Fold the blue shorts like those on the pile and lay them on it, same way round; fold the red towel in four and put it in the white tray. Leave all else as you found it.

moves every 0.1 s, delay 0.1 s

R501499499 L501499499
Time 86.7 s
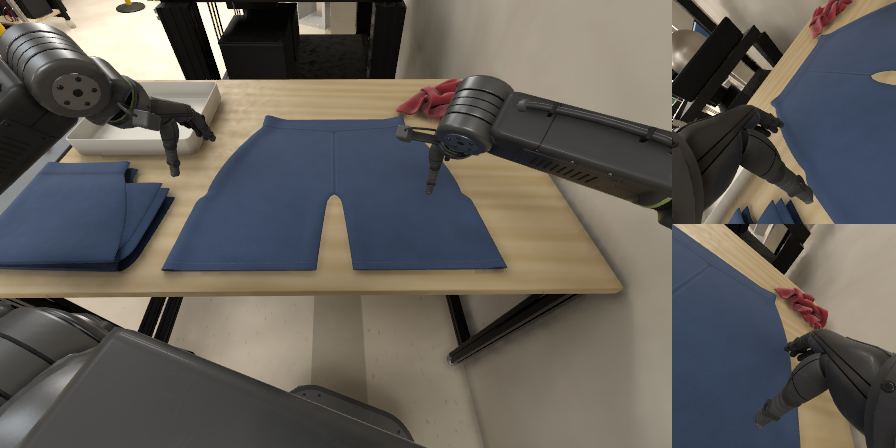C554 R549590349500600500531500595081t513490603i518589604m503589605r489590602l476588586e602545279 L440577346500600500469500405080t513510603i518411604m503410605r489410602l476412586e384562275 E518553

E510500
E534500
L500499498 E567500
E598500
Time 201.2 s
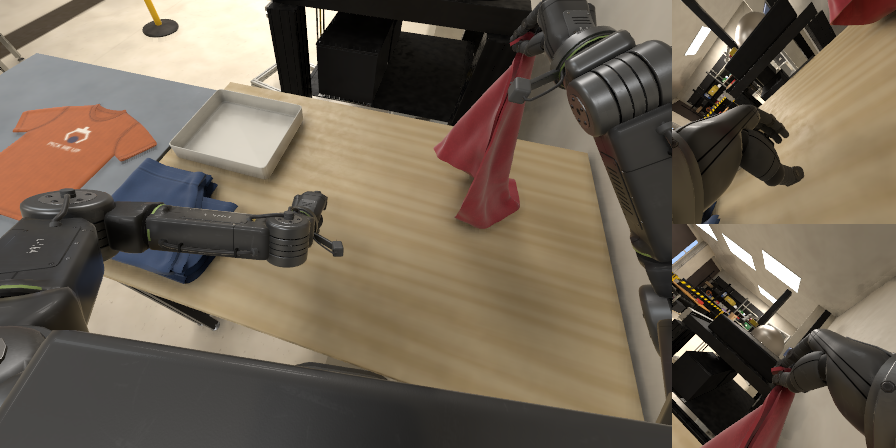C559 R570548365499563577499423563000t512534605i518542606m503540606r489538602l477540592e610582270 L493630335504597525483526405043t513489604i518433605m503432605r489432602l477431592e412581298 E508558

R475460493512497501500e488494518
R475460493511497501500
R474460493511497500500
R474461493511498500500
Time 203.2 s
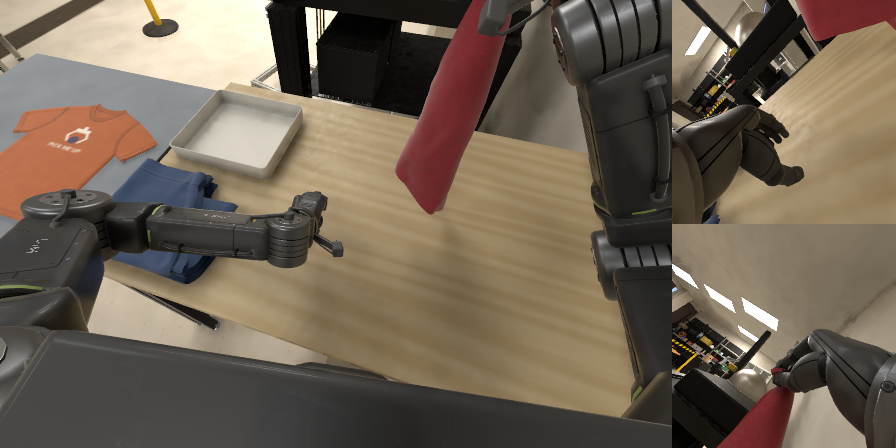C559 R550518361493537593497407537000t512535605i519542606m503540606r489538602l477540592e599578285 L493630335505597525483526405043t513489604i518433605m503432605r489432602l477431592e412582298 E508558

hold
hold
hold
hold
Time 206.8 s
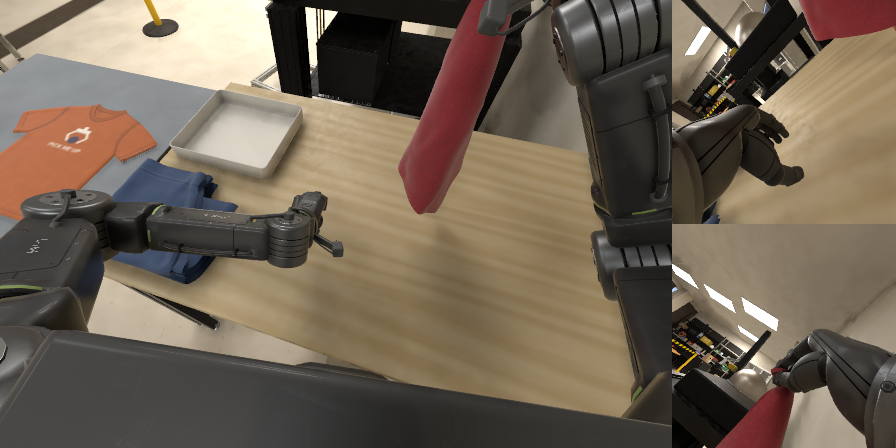C559 R550518361493537593497407537000t512535605i519542606m503540606r489538602l477540592e599578285 L493630335505597525483526405043t513489604i518433605m503432605r489432602l477431592e412582298 E508558

R498498498500497500500 L498497500501502499500
R496496496499495500500 L495494501502505499500
R493495495498491500500 L492490502503508498500
R491493494498488499500 L490488503504510498500
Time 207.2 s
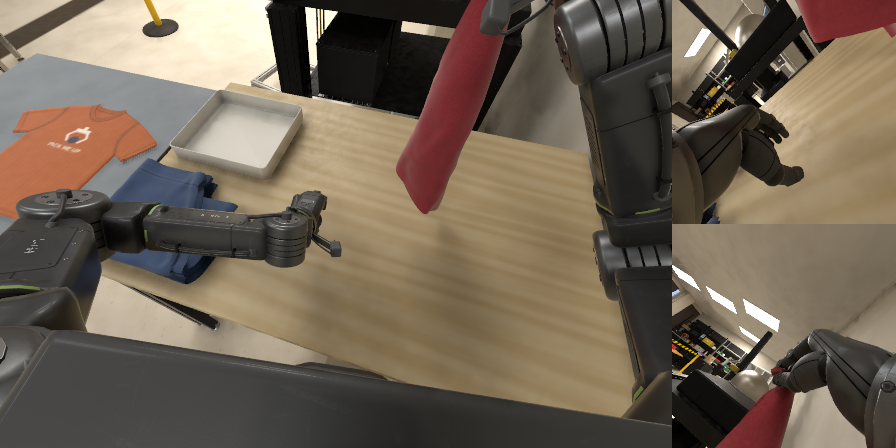C559 R550517360490538592495407538000t512535605i519542606m503540606r489538602l477540592e600577284 L492629335506596526480527406043t513489604i518433605m503432605r489432602l477431592e409580297 E508558

R490493493497487499500 L488487503505511497500
R490492493497486498500 L488487504505511497500
R490493493497486499500 L488486504505512497500
R490493493497486499500 L489486504505512497500
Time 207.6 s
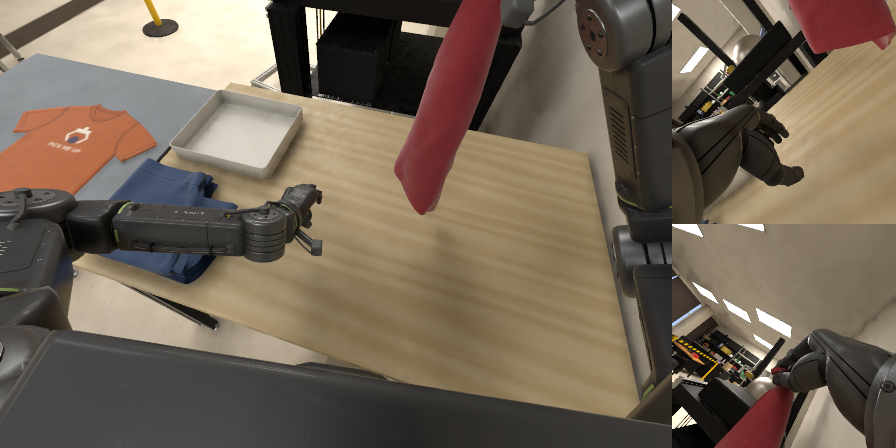C559 R546515359478541589489409540000t512535605i519542606m503540606r489538602l477540592e603574284 L489625337512595530470532410043t513489604i518433605m503432605r489432602l477431592e403576294 E508558

R491493493497486499500 L489486504505512497500
R491493493497486499500 L489487503505512497500
R491493493497486499500 L490487503505512497500
R491494493498486499500 L490487503505512497500
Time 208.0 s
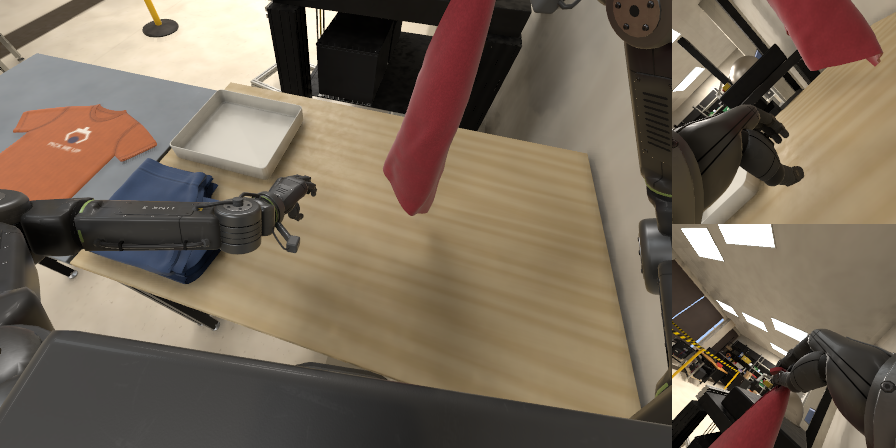C559 R542513357463545581480411540000t512535605i519542606m503540606r489538602l477540592e607568283 L485620338520592534458539418043t513489604i518433605m503432605r489432602l477431592e394569287 E508558

R492494493498486498500 L490487504505511497500
R492494493497486498500 L490487504505511497500
R492494493497486499500 L491488503505512497500
R492495492497486499500 L492488503505512497500
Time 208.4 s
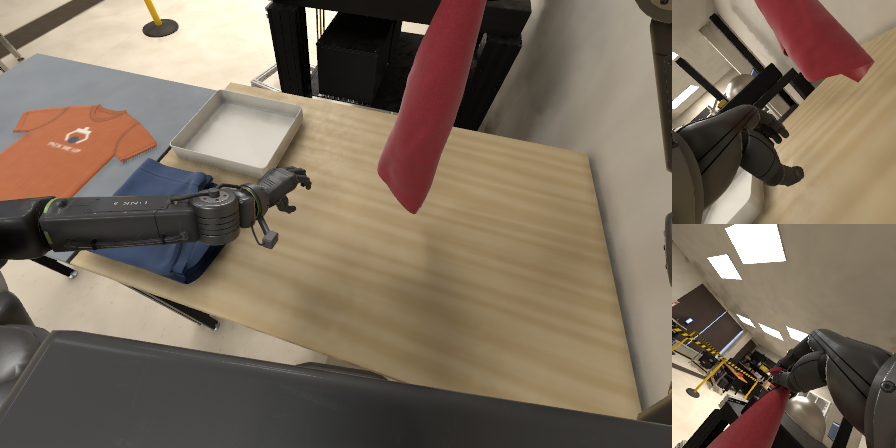C559 R539512355452548574472412539000t512535605i519542606m503540606r489538602l477540592e609564282 L483616340527589536450545426043t513489604i518433605m503432605r489432602l477431592e390566284 E508558

R493496492497486499500 L492488503504512497500
R493495492497486499500 L492488503504512497500
R494495492498486499500 L493488503504512497500
R494496491498486499500 L493488503504511497500
